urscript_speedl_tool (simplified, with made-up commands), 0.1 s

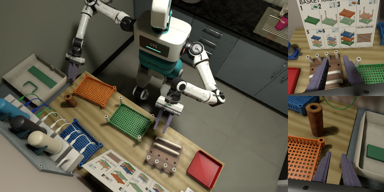R -516 1072 716, -30 71 -64, -91 0 42, 28. L 96 895 279, -31 71 -63, -89 1 45, 40. Base. Camera 1163, 1 88 47, 100 -1 0

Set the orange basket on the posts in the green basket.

right: speedl(in_tool([-0.001, -0.015, -0.003, 0.00, 0.00, 0.00]), a=5)
right: rq_move(200)
left: speedl(in_tool([0.000, 0.000, 0.000, 0.00, 0.00, 0.00]), a=5)
left: rq_move(176)
set_base([0.000, 0.000, 0.00])
